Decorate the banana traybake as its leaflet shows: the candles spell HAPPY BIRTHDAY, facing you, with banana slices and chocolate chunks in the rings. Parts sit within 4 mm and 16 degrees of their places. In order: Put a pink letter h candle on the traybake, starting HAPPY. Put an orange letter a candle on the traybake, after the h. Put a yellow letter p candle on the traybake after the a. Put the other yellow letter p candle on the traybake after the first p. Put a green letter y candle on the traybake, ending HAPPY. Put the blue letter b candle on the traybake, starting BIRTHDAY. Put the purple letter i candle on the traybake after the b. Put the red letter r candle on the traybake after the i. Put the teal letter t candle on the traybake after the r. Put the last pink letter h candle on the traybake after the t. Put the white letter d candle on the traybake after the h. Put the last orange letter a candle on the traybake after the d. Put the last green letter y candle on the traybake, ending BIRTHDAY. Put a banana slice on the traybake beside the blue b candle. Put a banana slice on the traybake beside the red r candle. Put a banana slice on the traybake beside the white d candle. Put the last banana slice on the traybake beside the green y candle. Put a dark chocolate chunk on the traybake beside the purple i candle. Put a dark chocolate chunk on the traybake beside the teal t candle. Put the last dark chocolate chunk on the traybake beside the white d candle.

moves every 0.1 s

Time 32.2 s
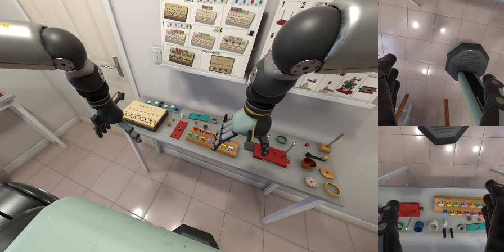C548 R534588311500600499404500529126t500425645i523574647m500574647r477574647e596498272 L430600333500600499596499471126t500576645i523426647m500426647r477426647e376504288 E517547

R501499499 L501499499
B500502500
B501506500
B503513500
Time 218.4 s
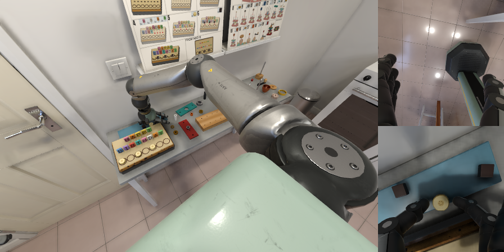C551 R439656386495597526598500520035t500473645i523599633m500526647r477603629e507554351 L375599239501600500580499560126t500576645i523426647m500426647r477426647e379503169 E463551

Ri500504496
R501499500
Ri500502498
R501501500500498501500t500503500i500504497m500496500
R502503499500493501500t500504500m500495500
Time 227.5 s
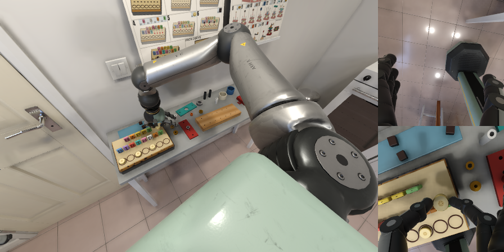C551 R457635362494597522597500525023t500479645i523593637m500519646r477593636e528536356 L375599240501600500580499560126t500576645i523426647m500426647r477426647e379503169 E463551

R532511460499499499500
R522519473499499499500
R510523488
R504516496
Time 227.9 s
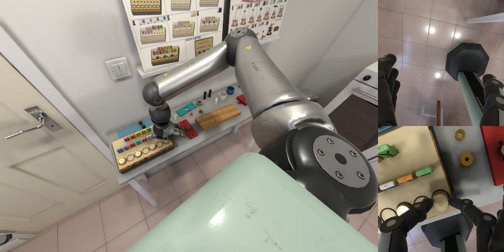C551 R467643350494597522597500526023t500479645i523593637m500519646r477593636e532540357 L375599240501600500580499560126t500576645i523426647m500426647r477426647e378503169 E463551

hold
hold
hold
R500502499
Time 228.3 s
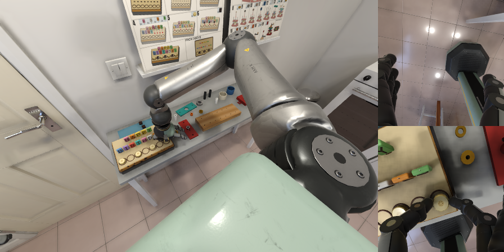C551 R467644350494598521597500526023t500479645i523593637m500519646r477593636e532541357 L375599240501600500580499560126t500576645i523426647m500426647r477426647e379503169 E463551

R499505499
R499505500
R500503500
R501502500t500501500m500499500
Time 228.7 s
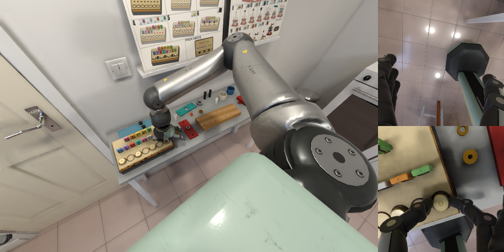C551 R466646349494598521596500526023t500479645i523593637m500519646r477593636e532542357 L375599240501600500580499560126t500576645i523426647m500426647r477426647e379503169 E463551

R501501499t500499500m500501500
hold
R501501500t500498500m500501500
Rt500498500m500501500
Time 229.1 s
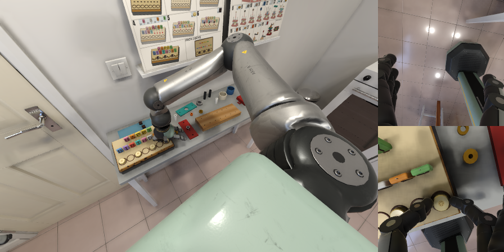C551 R466646350494598521596500526024t500479644i523593637m500521646r477593636e531543357 L375599240501600500580499560126t500576645i523426647m500426647r477426647e379503169 E463551

Rt500495500m500503500
Rm500504500
Rt500494501m500504500
R501500499m500504500
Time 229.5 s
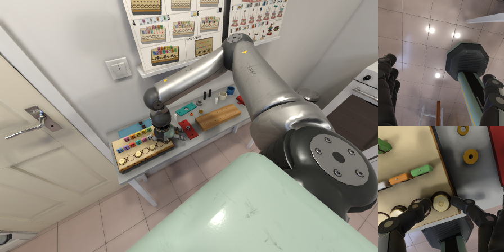C551 R466647350494598521596500526029t500476644i523593637m500523646r477593636e531543357 L375599240501600500580499560126t500576645i523426647m500426647r477426647e379503169 E463551

R501499499
R501495500t500496501m500501500
R500484500501499500500m500499500
R494473505501498501500t500499500i500504497r500504497
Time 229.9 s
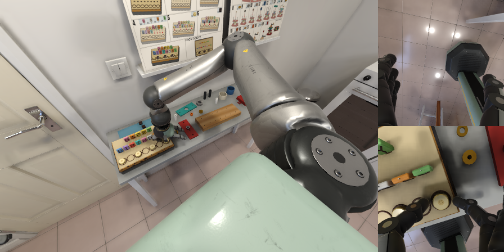C551 R466643350494597522596500527035t500472645i523593637m500525646r477593636e532541357 L375599240501600500580499560126t500576645i523426647m500426647r477426647e379503169 E463551

R480469517501495501500t500501500i500506495r500506495
R466473529501493500500t500503500i500509493m500499501r500509493e483484496
R456485536501490500500t500502499m500499500r500506495e473491495
R452497540502488501500t500503499i500501500m500497499r500501500e470501495
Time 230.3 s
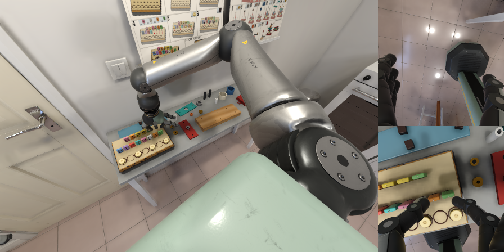C551 R452633361491597522593500537033t500473645i523602630m500524646r477601630e525535356 L375599240501600500580499560126t500576645i523426647m500426647r477426647e378503169 E463551

R453508540503487502500t500502500i500501499m500498500r500501499e467508494
R456517538503488502500m500498500r500500501
R463529533503490502500t500502500i500498501m500498500r500497503
R473537524503492501500t500501500i500501499m500500501r500501499
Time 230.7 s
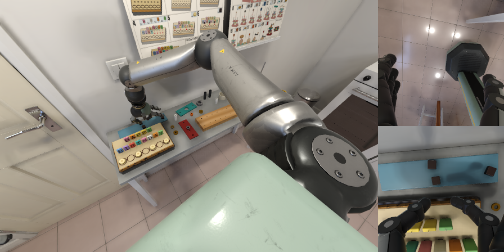C551 R433641378485596523585500553029t500475645i523601630m500522646r477601630e511541352 L375599239501600500580499560126t500576645i523426647m500426647r477426647e379503169 E463551

R485535513502495501500t500502500i500499500m500497500r500499500
R495525505501497501500t500501500i500502498m500501500r500502498
R501513501r500503498
Rm500501500r500503498
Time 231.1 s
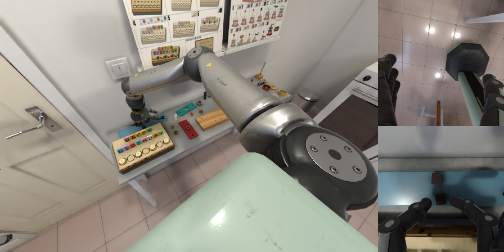C551 R428652381484596523582500557027t500477645i523601630m500521646r477599633e505548351 L375599239501600500580499560126t500576645i523426647m500426647r477426647e379503168 E463551

Rr500503497
hold
R501502500r500502498
R502508500r500504497
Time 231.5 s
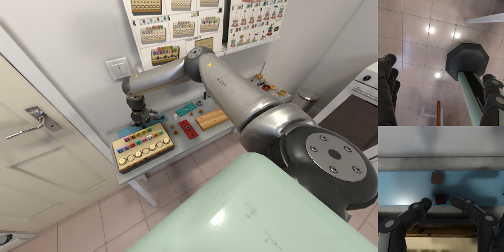C551 R428653381483596524582500557027t500477645i523602629m500522646r477600632e505549351 L375599239501600500580499560126t500576645i523426647m500426647r477426647e379503169 E463551

R503512500t500502500m500498500r500503497
R502512500501499501500t500504500m500496500r500502498
R501509500t500504500m500496500
R502504499500500500500t500504500m500496500
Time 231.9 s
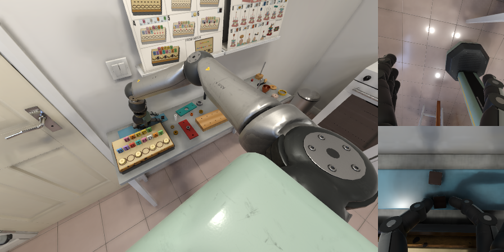C551 R429658381483596524581500558023t500479645i523602629m500519646r477602629e505552351 L375599239501600500580499560126t500576645i523426647m500426647r477426647e379503169 E463551

R502501499t500501500m500499500
Rt500504499i500499502m500494498r500497502
Rt500507498i500496503m500489496r500494505
R502501500t500508498i500494505m500488496r500494505
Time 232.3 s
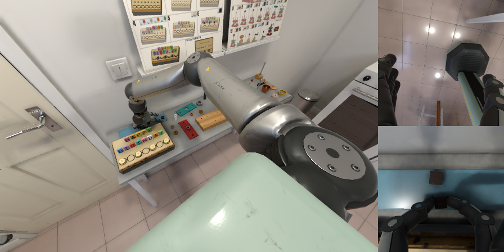C551 R428658381483596524582500558016t500481644i523601630m500515645r477600631e505552351 L375599240501600500580499560126t500576645i523426647m500426647r477426647e379503169 E463551

Ri500494505r500494505
Ri500494505r500494505
Rt500508498i500493505r500493505
R502497500i500493505r500493504
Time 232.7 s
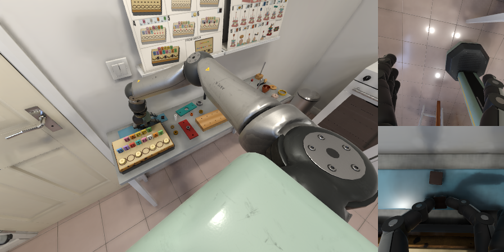C551 R428658381483596524582500558015t500482644i523593636m500515645r477593637e505552351 L375599240501600500580499560126t500576645i523426647m500426647r477426647e379503169 E463551

R502488500500502500500i500493504r500493504
R501474496499507500500t500505498i500493504m500494498r500493504
R501460488497515500500t500503499i500493504m500497499r500493504
R500454477496523500500i500496502m500496499r500497502
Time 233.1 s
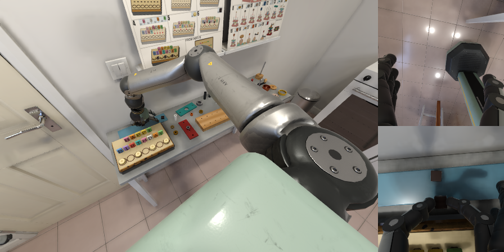C551 R428648379485596524588502548016t500482645i523585641m500516646r477584642e506547351 L375599239501600500580499560126t500576645i523426647m500426647r477426647e379503168 E463551

R499459466495531499500t500504498i500499501m500494498
R498469457495536498500t500505498i500499500m500492497e475484486
R497480455496539498500t500506498i500498501m500491497r500498501e468479480
R497487455497541498500t500507498i500496502m500490497r500497501e464477475
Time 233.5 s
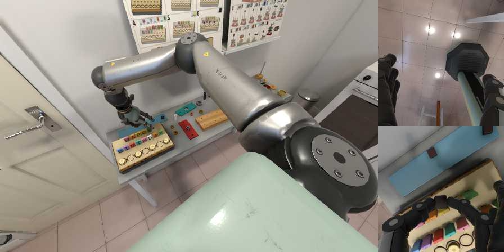C551 R427634363499598522600502498016t500482644i523583643m500516646r477583643e497538346 L375599239501600500580499560126t500576645i523426647m500426647r477426647e379503169 E463551

R498492455499541497500i500496502m500489496e464478471
R499495455500540497500r500497501e463482468
R499498452502540497500t500508497m500488496r500497501e464485465
R499504450503537497500i500498501e466491464
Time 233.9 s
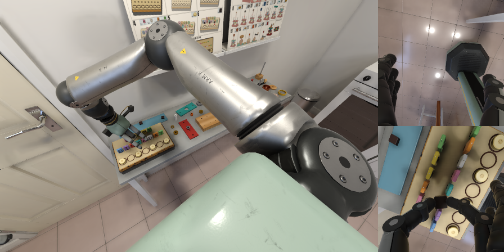C551 R427632343515597518581498441015t500482644i523579644m500515646r477579644e482529333 L375599240501600500580499560126t500576645i523426647m500426647r477426647e379503169 E463551

R499515450504532498500e469506469
R499524460503525498500e476521479
R500527478502515498500
R502524492501507499500
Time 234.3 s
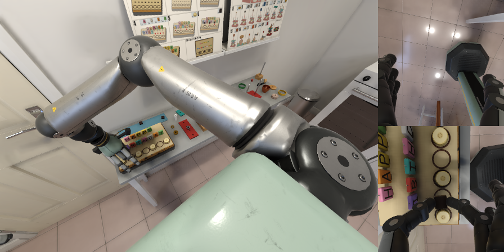C551 R426641326525595516553500415015t500483644i523578645m500515646r477578645e472535324 L375599240501600500580499560126t500576645i523426647m500426647r477426647e379503170 E463551

R502512498500503500500t500506498m500490497
Rt500504499m500494498
Rt500503499i500504498m500496498r500504499
Ri500507497r500507497
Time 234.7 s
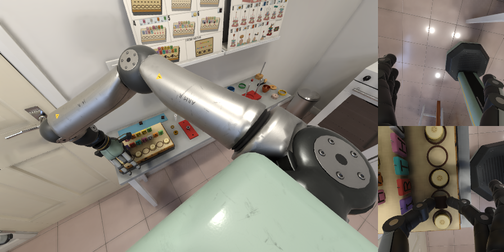C551 R426644325526595515551500414016t500482645i523578645m500516646r477579644e471538323 L375599240501600500580499560126t500576645i523426647m500426647r477426647e379503169 E463551

R502500500i500508496r500507497
R502503501500500501500i500506497m500495499r500505497
R503505501
R503504500
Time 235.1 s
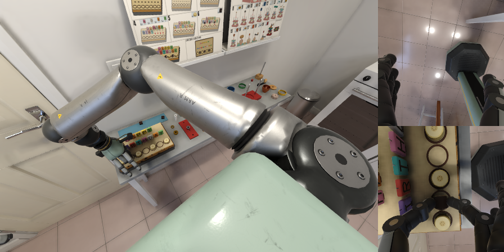C551 R427645326525596515551500414016t500482645i523586641m500516646r477586641e472538324 L375599240501600500580499560126t500576645i523426647m500426647r477426647e379503169 E463551

R502502499t500502499m500497499
R501501499t500501500i500499500m500499500r500499501
R501501500t500499500m500501500
hold
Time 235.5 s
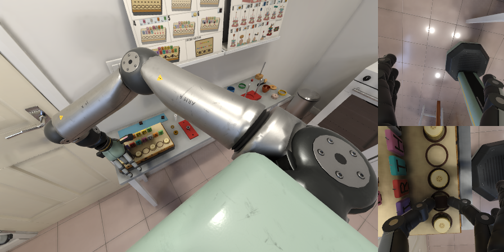C551 R427646326525596515551500414018t500482645i523585641m500517647r477586641e471539324 L375599240501600500580499560126t500576645i523426647m500426647r477426647e379503169 E463551

Rt500499500m500501499
Rt500498500m500501500
Rt500497500m500503500
Rm500502500
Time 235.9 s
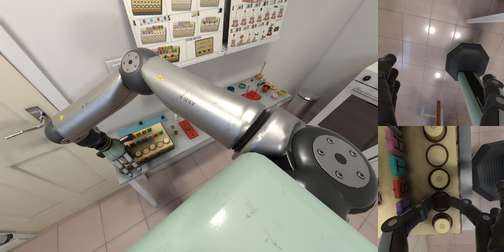C551 R427647326525596515551500414022t500479645i523585641m500519647r477585642e471539324 L375599240501600500580499560126t500576645i523426647m500426647r477426647e379503169 E463551

Ri500508496m500502500r500508495
Rt500498500i500510494m500502500r500512492
Rt500498500i500512491r500512491
R501491500500501501500i500508493r500510492
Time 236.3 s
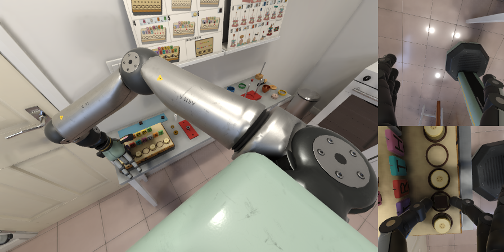C551 R427646326525596515551500414026t500477645i523594636m500521647r477597634e471539324 L375599240501600500580499560126t500576645i523426647m500426647r477426647e379503169 E463551

R501478500501502501500i500509492m500501500
R501466511503508503500r500504496e507472501
R500459529504517507500i500507494r500502498e515468508
R499463548505526511500i500507494e522479518
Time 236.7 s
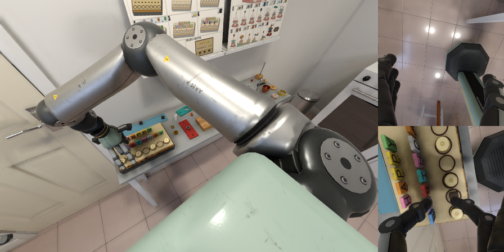C551 R426631335520597516533508406027t500477645i523599632m500522647r477602630e476529326 L375599240501600500580499560126t500576645i523426647m500426647r477426647e379503170 E463551

R498478561506533514500i500504496r500501499
R497492566507539517500
R497501564506542519500
R498507562504543519500
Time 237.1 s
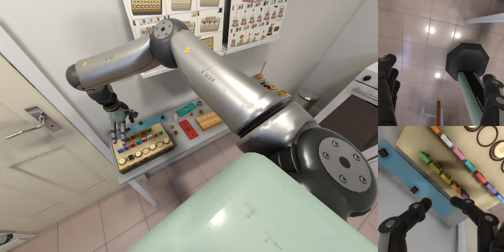C551 R423629363505598517471517406027t500477645i523602629m500522647r477602629e487530337 L375599240501600500580499560126t500576645i523426647m500426647r477426647e379503169 E463551

R498515562503543519500
R498527556501539518500
R499542548500532515500
R500546534499524511500
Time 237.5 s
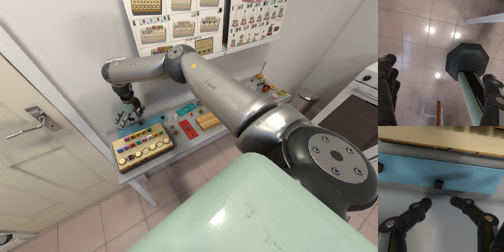C551 R422643386492598518423505437027t500477645i523602629m500522647r477602629e492545343 L375599239501600500580499560126t500576645i523426647m500426647r477426647e379503169 E463551

R500539516500515508500
R500526504501508505500
R501511499
R501501498500500501500
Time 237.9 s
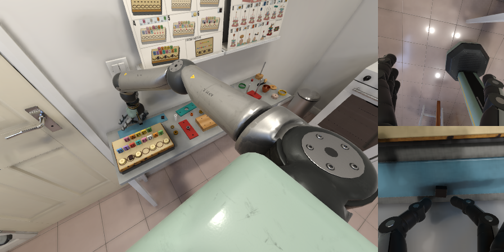C551 R422653388488597519416501446027t500477645i523602629m500522647r477602629e492554344 L375599239501600500580499560126t500576645i523426647m500426647r477426647e379503168 E463551

hold
hold
hold
R501506500
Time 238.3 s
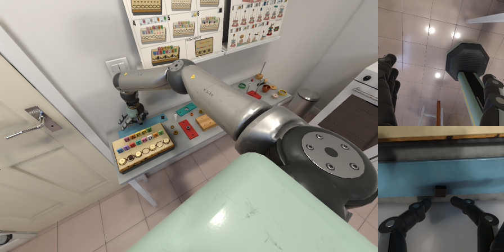C551 R421653388488597519416500445027t500477645i523602629m500522647r477602629e493554344 L375599239501600500580499560126t500576645i523426647m500426647r477426647e379503169 E463551

R501511500t500502500m500498500
R501512499500501500500t500505500m500495500
R502509500
R502505500t500505500m500495500
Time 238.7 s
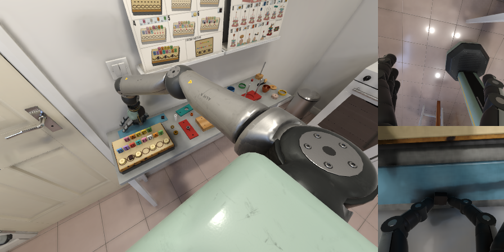C551 R421658389488598519416500446020t500480645i523602629m500518647r477602629e491558342 L375599239501600500580499560126t500576645i523426647m500426647r477426647e379503169 E463551

Rt500503499i500499501m500496498
Rt500506498i500497503m500491497r500498502
Rt500508497i500494505m500487495r500496504
Ri500494505m500488496r500494505
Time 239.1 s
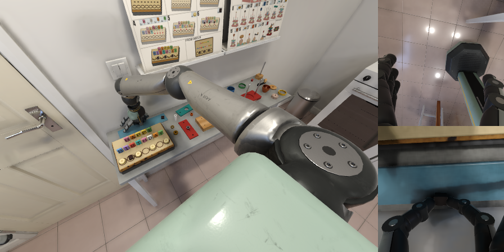C551 R421658389488597519416500446016t500482644i523600631m500515646r477601630e491558342 L375599239501600500580499560126t500576645i523426647m500426647r477426647e379503169 E463551

Ri500494505m500491497r500494505
Ri500494505m500490496r500494505
R501500499t500508497i500493505r500493505
R501499499i500493504r500493504
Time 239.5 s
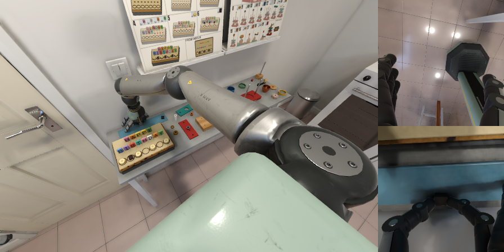C551 R421658389488597519416501446015t500482644i523591638m500515646r477592637e490558342 L375599239501600500580499560126t500576645i523426647m500426647r477426647e379503169 E463551

R502490499500499500500i500493504r500493504
R503479498500496500500t500507498i500493504m500491497r500493504
R505464492499489499500t500504499i500493504m500495499r500494504
R509456484498482498500t500503499i500496502m500497499
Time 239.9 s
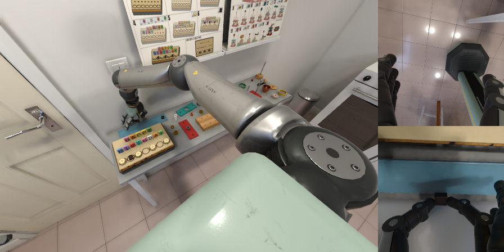C551 R422647386487598517423501436016t500482644i523583643m500516646r477584642e495552345 L375599239501600500580499560126t500576645i523426647m500426647r477426647e379503168 E463551

R513457472498474498500i500501499m500496499r500499500e525462513
R517467463498469497500t500504499i500502499m500494498
R519477458498464497500t500505498i500501500m500492497r500499500
R519485457498461498500t500506498i500497501m500491497r500498502
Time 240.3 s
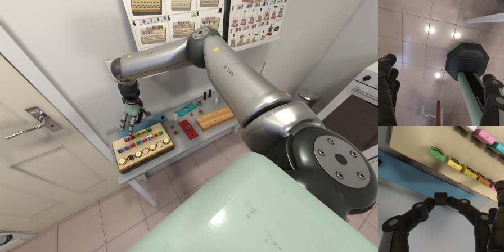C551 R429634370485599508462502407016t500482644i523584642m500516646r477583642e507537351 L375599239501600500580499560126t500576645i523426647m500426647r477426647e379503169 E463551

R520491457498461500500t500507498i500496502m500489496r500497502
R520495456498461501500t500508498i500496502m500488496r500496502
R521499454498462501500i500497501e521489504
R521503452498464502500t500508497i500497501r500497501e517492503
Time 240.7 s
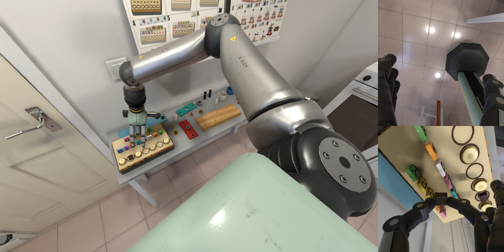C551 R437633350482598496520500402015t500483645i523579644m500515646r477579644e518531353 L375599239501600500580499560126t500576645i523426647m500426647r477426647e379503169 E463551

R520512454499470503500e512501503
R518522459499476503500
R511526476499484502500t500506498m500491497
R505525491499492501500t500503499i500501500m500494498r500501500
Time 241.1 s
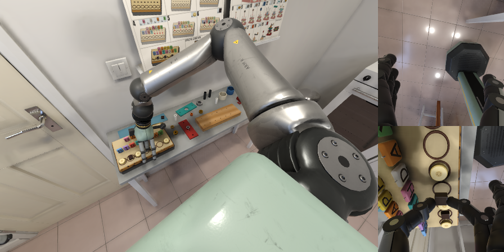C551 R443642336481598489550500413015t500483644i523578645m500516646r477578645e522534355 L375599240501600500580499560126t500576645i523426647m500426647r477426647e379503169 E463551

R502515498500497500500t500502499i500505498m500496498r500505498
R501504499i500507497r500507497
Rt500503499i500507496r500507496
Ri500506497m500495499r500506497
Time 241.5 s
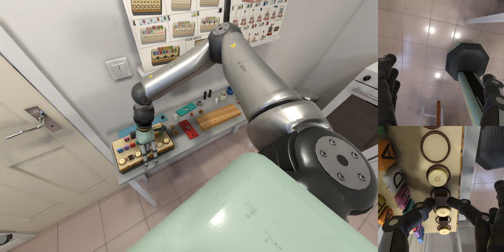C551 R443644335481598489551500414016t500482645i523585642m500516646r477585642e521536355 L375599240501600500580499560126t500576645i523426647m500426647r477426647e379503169 E463551

R501500500500499501500
R500502500500495500500
R499503499500491500500
R499503498
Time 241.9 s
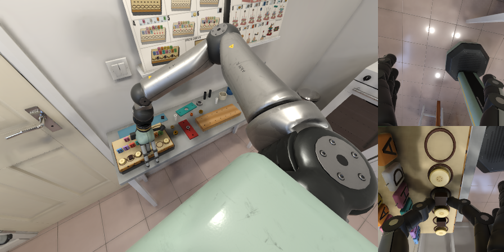C551 R442646335482597487558500419016t500482645i523588640m500516646r477588640e520536355 L375599240501600500580499560126t500576645i523426647m500426647r477426647e379503169 E463551

R501502499500498500500t500503499m500496499
R502502500t500501500m500499500
R501501500t500499500m500501500
hold
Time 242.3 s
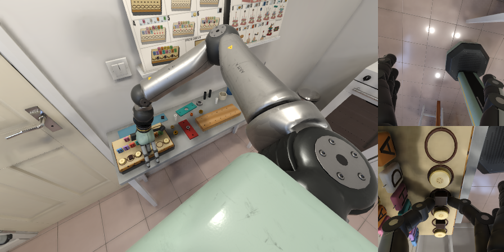C551 R442646335482598487559500419018t500481645i523588640m500517647r477588640e519537355 L375599240501600500580499560126t500576645i523426647m500426647r477426647e379503169 E463551

R501500499t500499500m500501500
Rt500498500m500501500
Rt500497500m500503500
Rt500497500m500504500
hold
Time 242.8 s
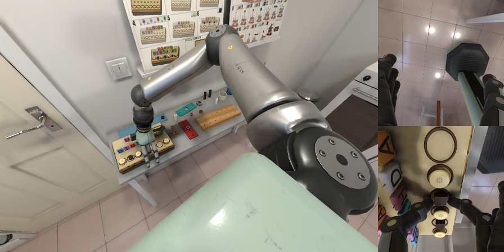C551 R442647335482598487559500419022t500479645i523588640m500519646r477588640e519537355 L375599240501600500580499560126t500576645i523426647m500426647r477426647e379503169 E463551

R501499500t500498500m500504500
Rt500498500
R501494500500501500500m500502500
R501482500500503500500i500505497r500505497
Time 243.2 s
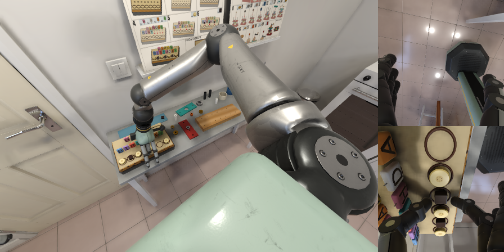C551 R442645335482598487558500418028t500477645i523588640m500523646r477588640e520537354 L375599239501600500580499560126t500576645i523426647m500426647r477426647e379503169 E463551

R503470507501508499500i500509494m500499500r500509494
R506462522502517498500i500511492r500510492e512477498
R508462537503527498500r500507494e514479498
R510473550504537498500i500505495e512488499
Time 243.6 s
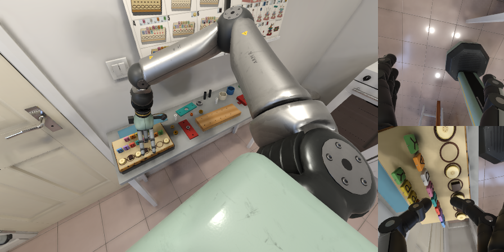C551 R445630347482598497529502404027t500476645i523599632m500522646r477596635e525528354 L375599240501600500580499560126t500576645i523426647m500426647r477426647e379503169 E463551

R511487556505542499500i500504497r500504496e509498501
R510496554506545501500i500503497e505504502
R510501549507546504500r500505496e501507502
R510504547508546506500e499509502
